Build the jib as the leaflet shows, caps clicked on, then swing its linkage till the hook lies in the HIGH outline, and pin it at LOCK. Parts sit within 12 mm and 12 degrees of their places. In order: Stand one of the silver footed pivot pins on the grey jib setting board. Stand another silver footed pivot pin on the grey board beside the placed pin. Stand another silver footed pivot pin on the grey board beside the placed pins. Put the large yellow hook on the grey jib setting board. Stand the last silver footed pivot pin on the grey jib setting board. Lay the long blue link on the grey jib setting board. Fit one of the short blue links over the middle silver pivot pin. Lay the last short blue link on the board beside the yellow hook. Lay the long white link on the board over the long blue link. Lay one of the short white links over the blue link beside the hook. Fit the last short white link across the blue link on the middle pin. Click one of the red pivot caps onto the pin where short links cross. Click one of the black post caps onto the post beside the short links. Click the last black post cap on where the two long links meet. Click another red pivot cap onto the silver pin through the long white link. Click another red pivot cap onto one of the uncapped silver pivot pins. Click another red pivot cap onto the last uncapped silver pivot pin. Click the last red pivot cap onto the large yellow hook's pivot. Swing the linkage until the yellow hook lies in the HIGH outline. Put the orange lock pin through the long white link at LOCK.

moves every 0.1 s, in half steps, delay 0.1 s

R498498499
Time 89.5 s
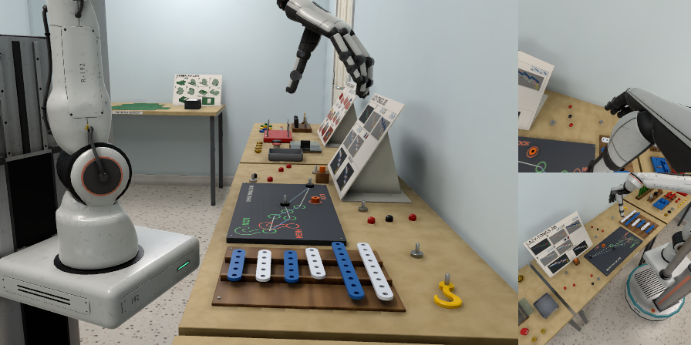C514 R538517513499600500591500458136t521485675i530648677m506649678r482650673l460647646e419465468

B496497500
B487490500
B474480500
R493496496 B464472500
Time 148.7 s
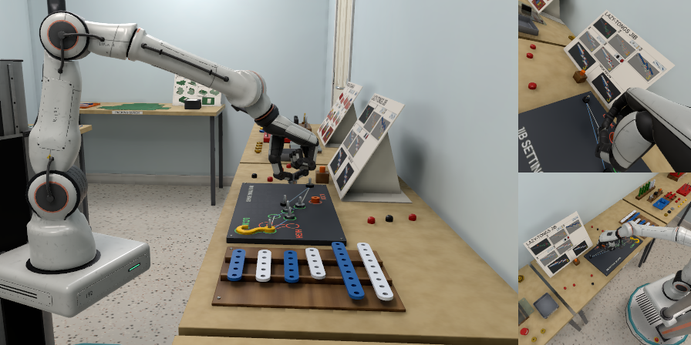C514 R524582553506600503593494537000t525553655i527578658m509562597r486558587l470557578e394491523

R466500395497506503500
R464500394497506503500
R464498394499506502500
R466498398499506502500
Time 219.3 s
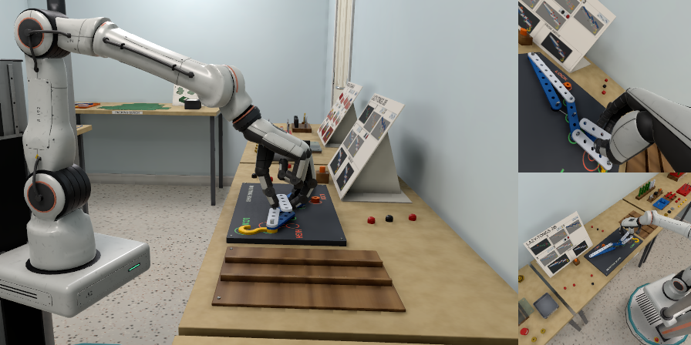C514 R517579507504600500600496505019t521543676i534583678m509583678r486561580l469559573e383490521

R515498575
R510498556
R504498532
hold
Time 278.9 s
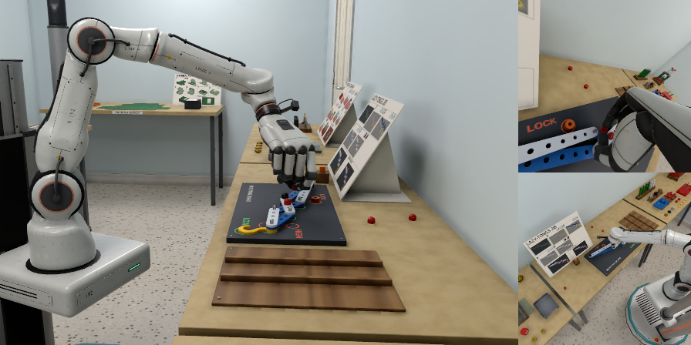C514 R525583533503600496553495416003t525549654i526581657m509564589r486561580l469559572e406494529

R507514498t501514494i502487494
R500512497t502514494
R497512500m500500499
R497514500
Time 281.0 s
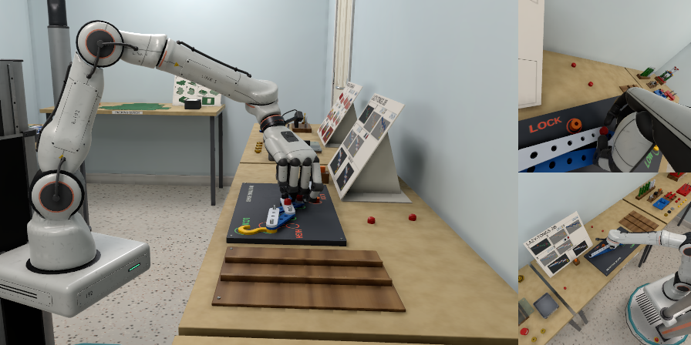C514 R527590533502600496553495416013t524542654i525590656m509563594r486559584l469557575e409495530

Rm500499507r500499507l501500502
Ri500499500m500499505r500500503l501500502
Rt500499501r500500502l501500502
Rl500500503
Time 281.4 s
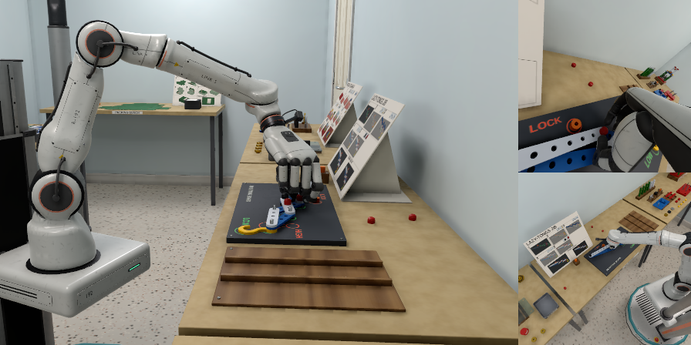C514 R527589533502600496553495416013t524542654i525591657m509562605r486557593l470556581e409495530

R499496502
R498478509l500500502
R499460517
R499462526500490500500t500502500
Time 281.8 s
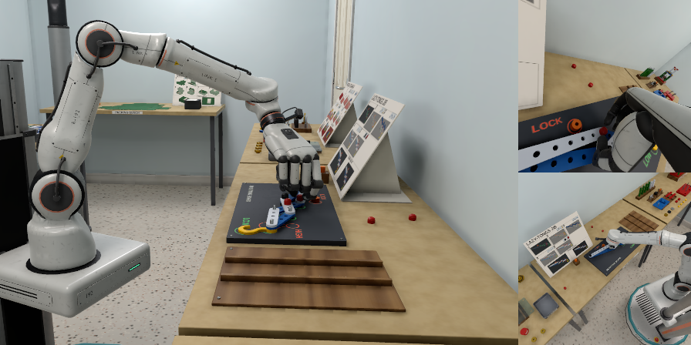C514 R527587535503600496553495416014t524541655i525591657m509561605r486557594l470556584e409495531

R500482531500478500500
R500494547500468500500
R499498562501464498500
R500498568501462498500
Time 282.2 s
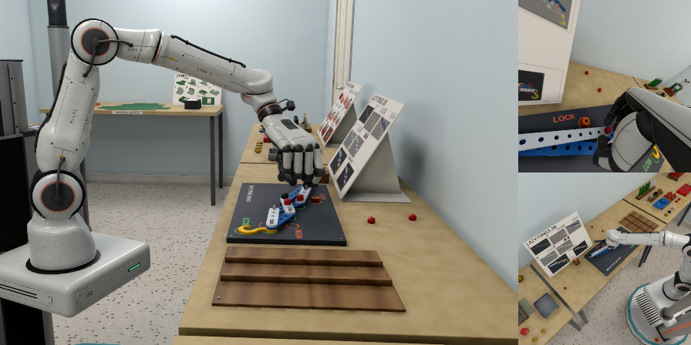C514 R527583544503600496568495426012t524543655i525591657m509561605r486557594l470556584e406494531

R499498570501462498500
R500498571501462498500
R500498574501462498500
R500498571503462500500
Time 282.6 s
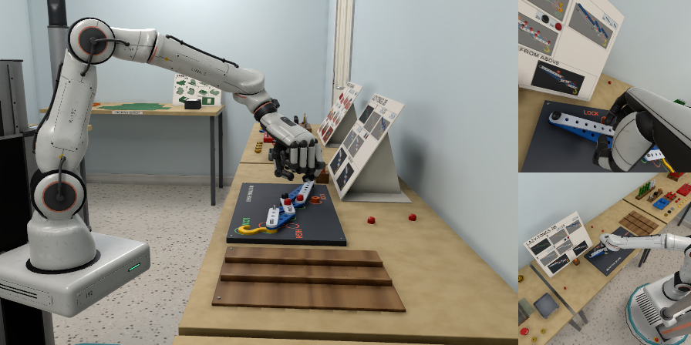C514 R528583559504600496585494448012t524543655i525591657m509561605r486557594l470556584e404493531

R499498572503462500500
R500498571503462500500
R502498572503462500500
R503498571503462500500
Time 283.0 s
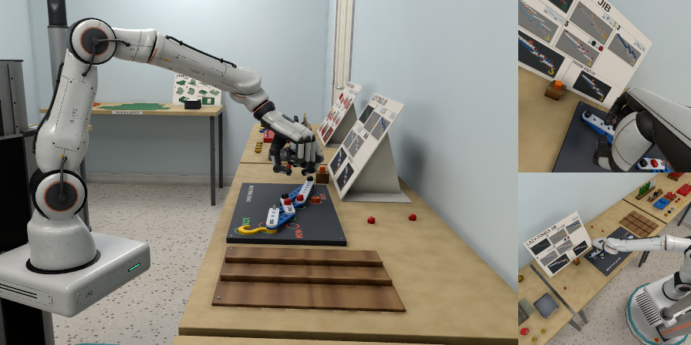C514 R529583575504600498596495474012t524543655i525591657m509561605r486557594l470556584e404493533

R500498571503462500500
R500498571504462498500
R500498571504462498500
R503496571501462498500
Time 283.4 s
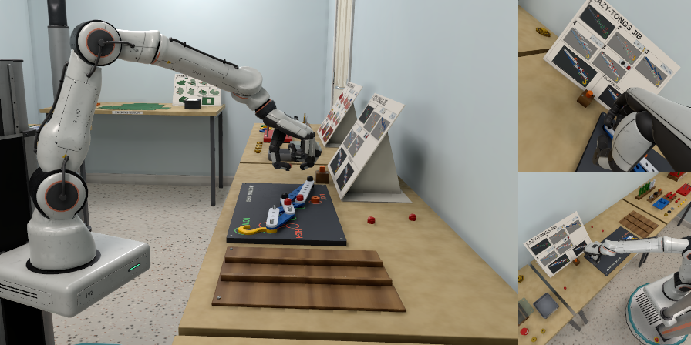C514 R529583591505600499600495502012t524543655i525591657m509561605r486557594l470556584e406494535

R502498572503462500500
R502498572503462500500
R500498571503462500500
R501498569504462498500
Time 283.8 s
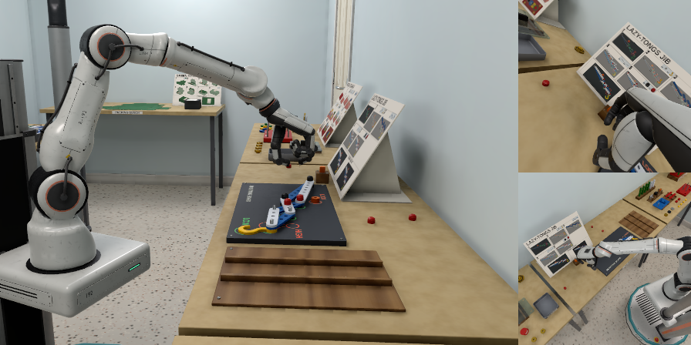C514 R530583607505600500595496530012t524543655i525591657m509561605r486557594l470556584e410496538

R501498569504464498500
R503498571503464500500
R502498572504462501500
R502498572504462501500
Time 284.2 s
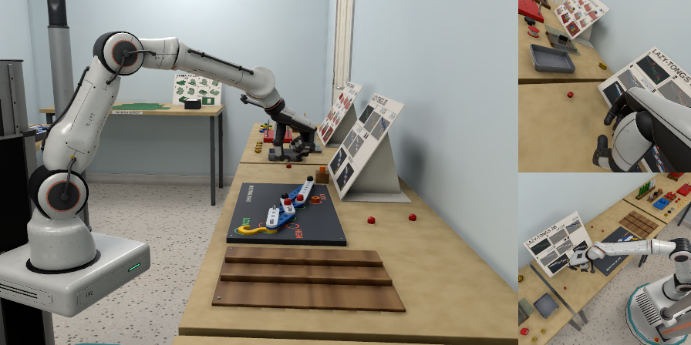C514 R531583622504600501583496555012t524543655i525591657m509561605r486557594l470556584e416500543

R502498572503462500500
R501498569503462500500
R502498572504462501500
R503498571504464501500
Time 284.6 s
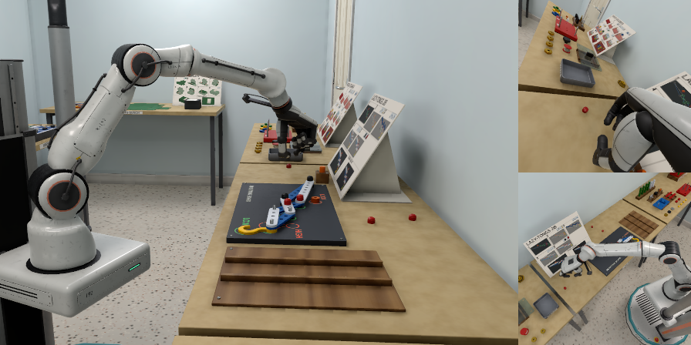C514 R531583638503600502564496577012t524543655i525591657m509561605r486557594l470556584e425506550

R501500569504464501500
R501504558503468500500
R499512541503474500500
R499526526
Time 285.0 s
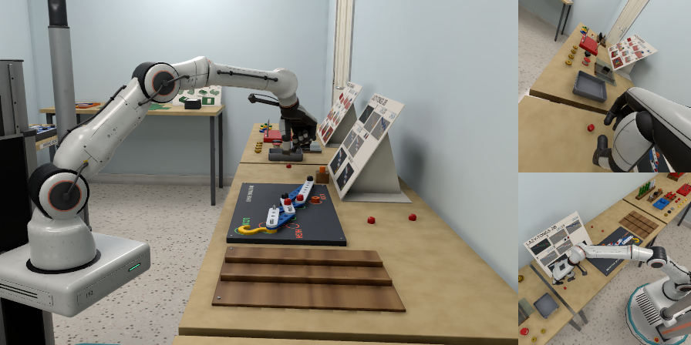C514 R532584652503600503542496590012t524543655i525591657m509561605r486557594l470556584e434517558

R501536511
R499526504503500500500
hold
hold
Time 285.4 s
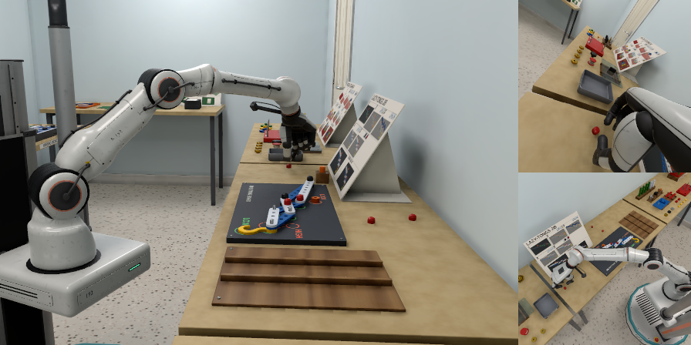C514 R532590655502600504539495592012t524543655i525591657m509561605r486557594l470556584e437521560

hold
R496512507
R496522515
R494526513
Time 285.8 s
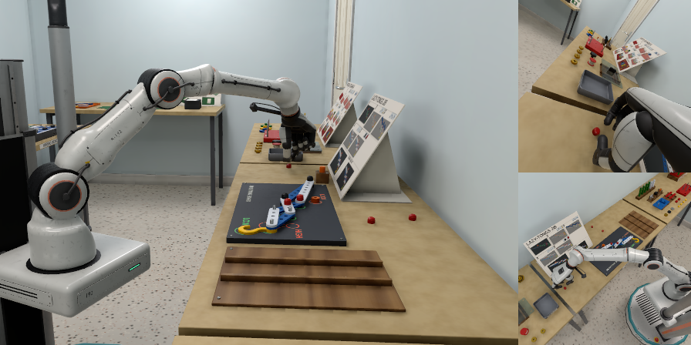C514 R532591656502600505539495592012t524543655i525591657m509561605r486557594l470556584e437521560

R496520507
R496520502
R497518500
R498510499
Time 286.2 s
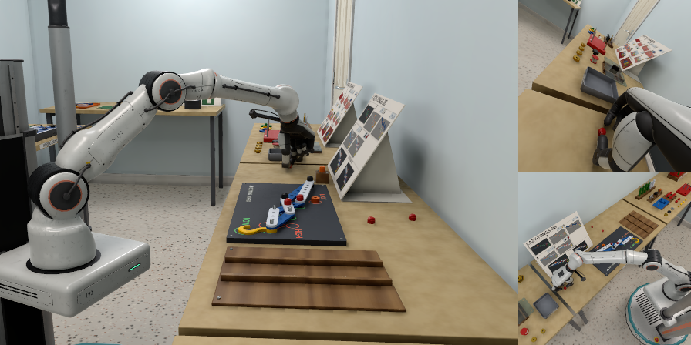C514 R531596658502600505539495592012t524543655i525591657m509561605r486557594l470556584e438523562

hold
Rt500502500i500497500
Rt500504500i500495500
Ri500495500
Rt500503500i501495500
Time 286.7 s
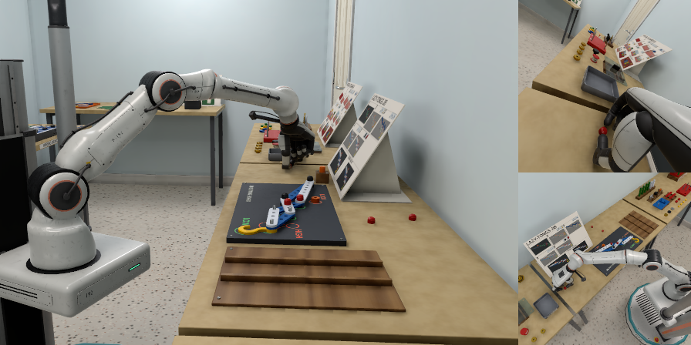C514 R531597658502600505539495592009t524545654i525589657m509561605r486557594l470556584e438523562

Rt500502500i501495500
Rt500502500i501495500
Rt500503500i500498500
Rt500501499i500498498
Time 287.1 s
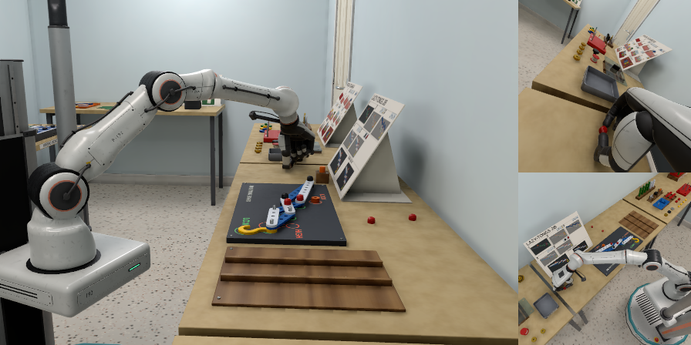C514 R531597658502600505539495592004t524547654i526584657m509561605r486557594l470556584e438523562

Rt501504498i501495497m500500496r500500496l501501497
Rt501506497i501492496l501501496
Ri501493497m500500495r500500496
Rt501507497i501492497m500500495r500500496l501501497
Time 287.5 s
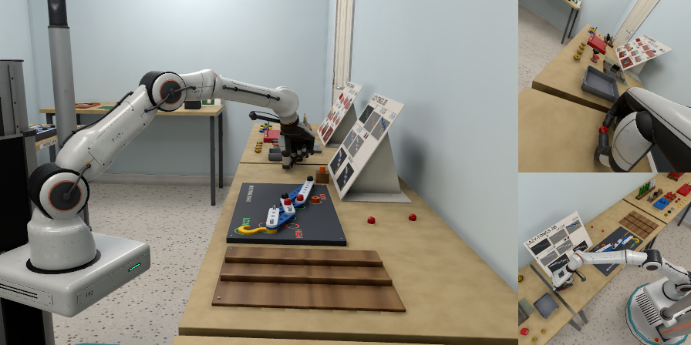C514 R531597658502600505539495592002t524548654i526582656m509562602r486557591l470556582e438523562

Rr500500496l501501497
Rt501506498i501494498m500500496r500500496l500501497
Rt500503499i500497499m500500496r499501496l500500497
R497494500m500500496r499501496l500501497
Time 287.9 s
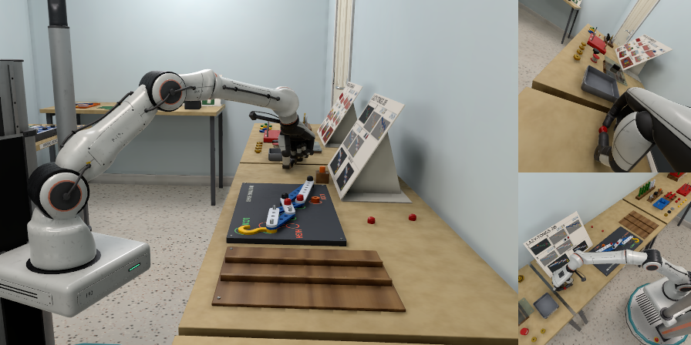C514 R531597658502600505539495592002t524549654i526582656m509562597r486557586l470558578e438523562

R498476499m500500496r500501496l500501497
R498452496t501503499m500501497r500501497
R498430475m500502498r500502498
R496430449l500500499
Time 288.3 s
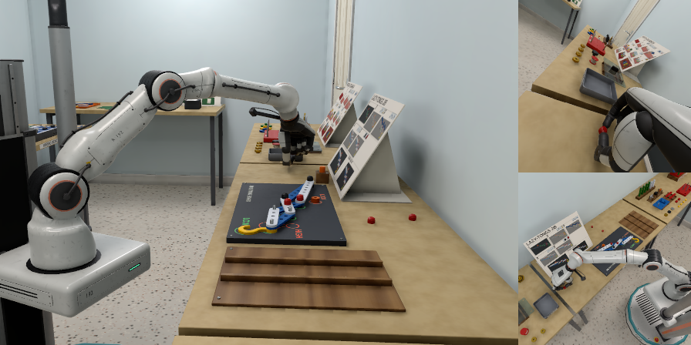C514 R531592658502600505539494592003t524548654i526582656m509562592r486558582l469559574e437522561

R496450421r499502499
R493480403t500504499i501496498m500500499
R494496393t500505499i501495498r499501499l500501499
R494498395t500506498i501494497r500501499
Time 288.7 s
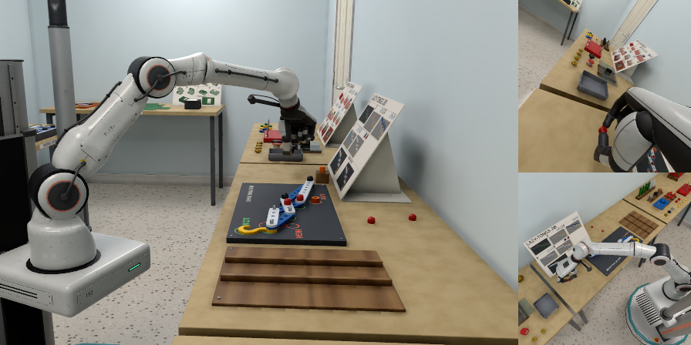C514 R531582642503600505539494592003t525548654i526582656m509564591r486560580l469559573e432512552

R494500393t501507497i501493497m500501499
R494500390t501508497
R494498390
R494498393i501492497
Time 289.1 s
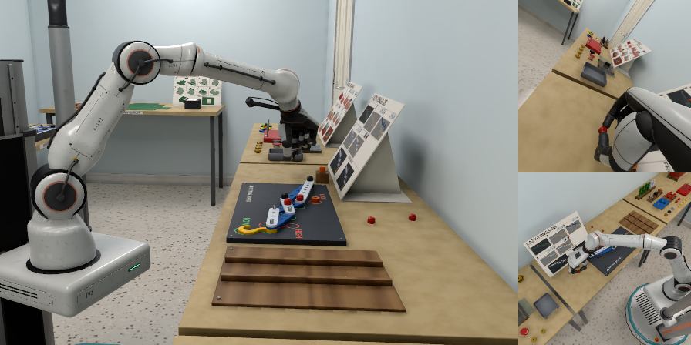C514 R529582620503600506539493592003t524549654i526581656m509564589r486561580l468560572e426504541

R494500393
R495500391
R493500394
R493500394
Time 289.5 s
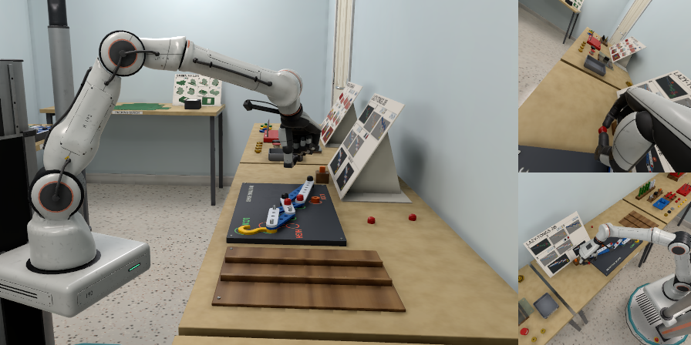C514 R528582597503600506539493592003t524549654i526581657m509564589r486561580l468560572e420499532

R495500391
R496498394
R495500391
R494500393
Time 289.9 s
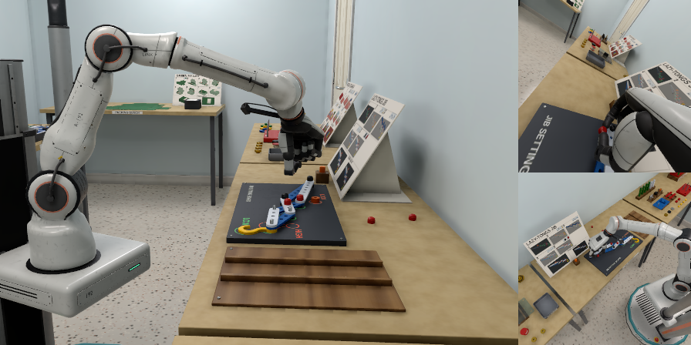C514 R527582574503600506539493592003t524549654i526581657m509564589r486561580l468560572e416497526

R494500393
R494498393
R494500393
R494500393
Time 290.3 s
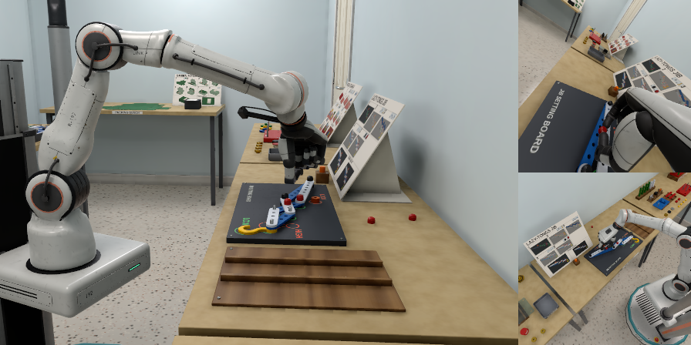C514 R526582554503600506539493592003t524549654i526581657m509564589r486561580l468560572e415496520

R495500391
R496500394
R494500395
R493500403
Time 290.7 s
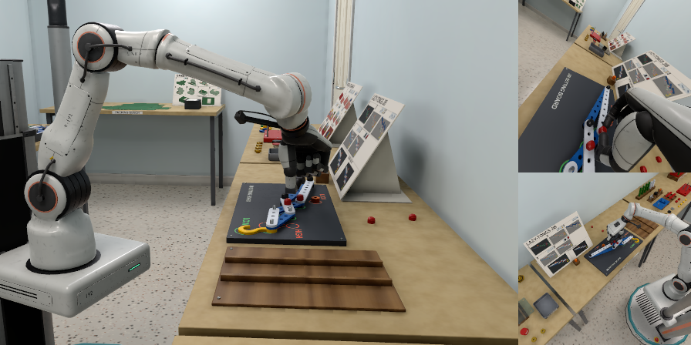C514 R525582528503600506539493592003t524549654i526581657m509564589r486561580l468560572e416497514

R495500420
R497500445
R498500472
R496500489t502507497i501494497
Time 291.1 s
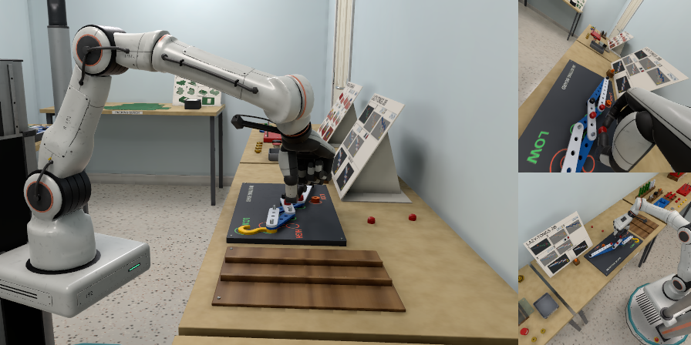C514 R524582512503600506539493592003t524549654i526581657m509564589r486561580l468560572e418499509

Rt502506497
Rt501504499i500497499
R500498500499500502500m500499501
Ri501497498r500500501l501499501
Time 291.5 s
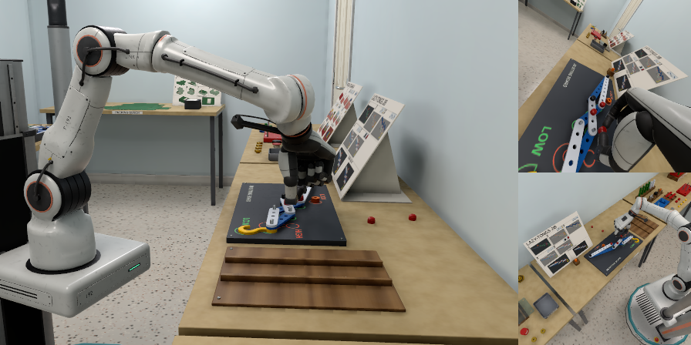C514 R524582510502600505539494592003t525549654i526581657m509564589r486561580l468560572e419499508

R496504505t501506498i501494497
R488512514t501506497r499500500l501500500
R487516515t501507497i501493497m500500499r500500499
R491514511
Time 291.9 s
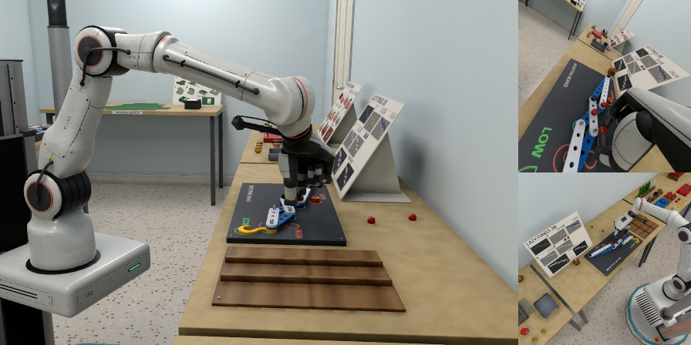C514 R523584511501600505539495592002t524549655i526582657m509563590r486561581l469559573e418499509

R495514503m500501499
R496514502
R497514500
R498514499
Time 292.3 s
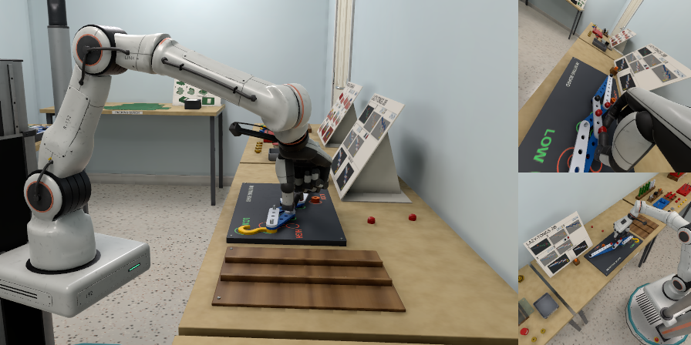C514 R522587513502600505539495592003t524549654i526581657m509564589r486561580l469559573e418498509

R498516499
R497522500i501493497
R497522500t501509497i501492496
Rt501510497i502491497
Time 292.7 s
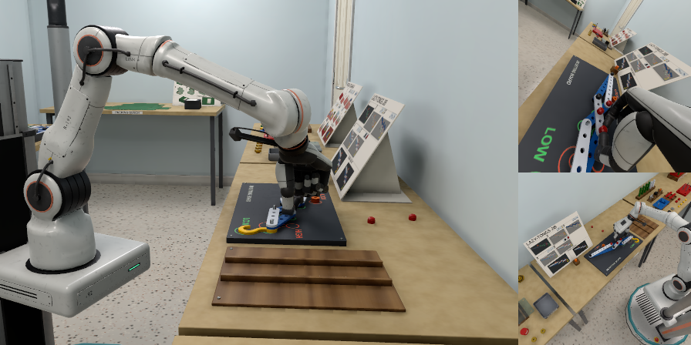C514 R522589513502600505539494592003t524549654i526581656m509564589r486561580l469559573e419499509

R496512499t502511497i502489497
R496502499t502513496i502488496
R496498499t501506498i501494498
Rt500500499i500500499
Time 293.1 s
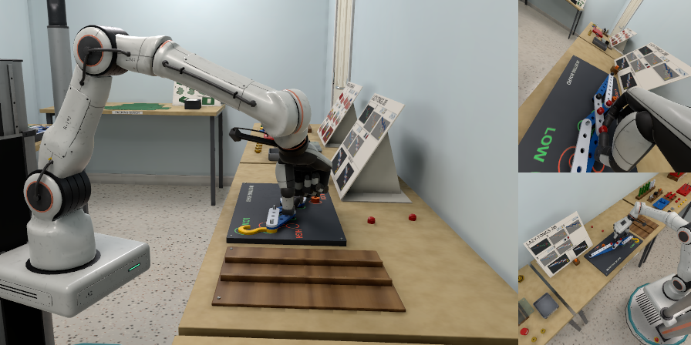C514 R522589513502600505539495592002t524549654i526581656m509564589r486561580l469559573e419499509

R498500499t500499500i500501499
Rt500498499
Rt500498499i499502499
Rt500497500i499502499
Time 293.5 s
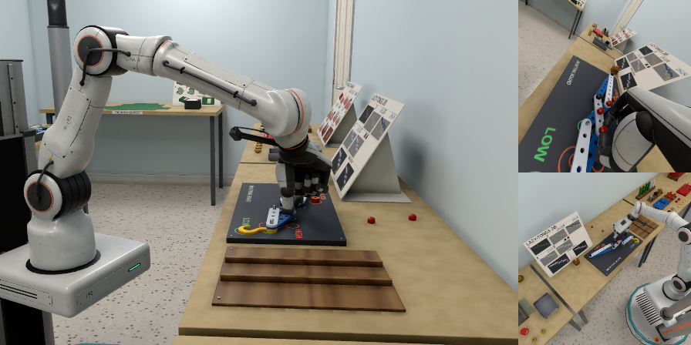C514 R522589513501600505539495592005t524547653i526582656m509564589r486561580l469559573e419499509

Rt501495501i499507500m500498506r500499502l501498503
R497498500i499507501m500497510r500497509l501497505
Rt500499501m500497511r500499507l501497508
Ri500502501m500500509r500499504
